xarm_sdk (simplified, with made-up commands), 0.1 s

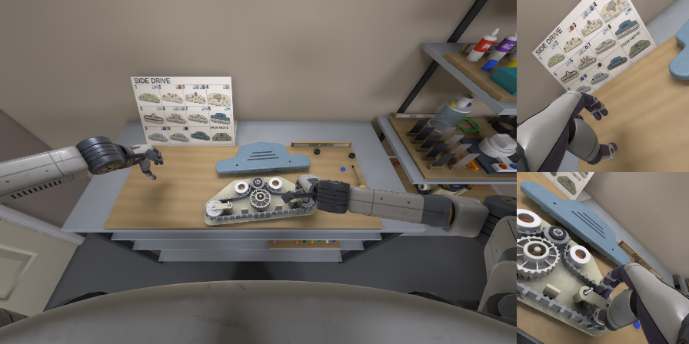R 437 -152 83, -1 1 -100, 100 7 -1, 23, tips 15 28 124, 23 66 125, 6 66 125, -11 42 56, -22 42 51. L 518 361 140, 0 0 -100, -100 -5 0, 49, tips 15 -15 124, 24 -79 126, 7 -79 126, -10 -40 66, -22 -39 60. Base. Head 0 54. Camera 123 0 675, 58 0 -81, 0 -100 0
right.set_servo_cartesian([436.6, -151.6, 82.9, -179.3, -0.4, 94.2])
right.set_gripper_position(203)
right.move_thumb(14.8, 28.2, 124.3)
right.move_index(23.1, 65.9, 125.0)
right.move_middle(6.3, 66.4, 125.0)
right.move_ring(-10.6, 42.5, 56.1)
right.move_little(-22.0, 41.6, 51.4)
left.set_servo_cartesian([518.2, 360.7, 140.4, 180.0, 0.0, -87.0])
left.set_gripper_position(434)
left.move_thumb(15.0, -14.9, 124.4)
left.move_index(24.2, -78.9, 125.6)
left.move_middle(6.5, -79.0, 125.8)
left.move_ring(-9.8, -40.3, 65.9)
left.move_little(-21.6, -38.9, 59.6)
base.move(0.0, 0.0, 0.0)
head.move(0.0, 54.5)

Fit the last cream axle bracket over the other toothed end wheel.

right.set_servo_cartesian([436.6, -151.5, 85.0, -179.3, -0.4, 94.2])
right.set_gripper_position(217)
right.move_thumb(14.9, 27.3, 124.3)
right.move_index(23.1, 66.3, 125.1)
right.move_middle(6.3, 66.7, 125.0)
right.move_ring(-10.0, 40.9, 61.8)
right.move_little(-21.5, 39.9, 56.0)
left.set_servo_cartesian([518.2, 360.8, 140.5, 180.0, -0.1, -87.0])
left.set_gripper_position(437)
left.move_thumb(15.0, -15.0, 124.4)
left.move_index(24.2, -79.1, 125.6)
left.move_middle(6.5, -79.4, 125.8)
left.move_ring(-9.9, -40.2, 65.7)
left.move_little(-21.3, -38.8, 59.6)
base.move(0.0, 0.1, 0.0)
head.move(-0.2, 54.4)
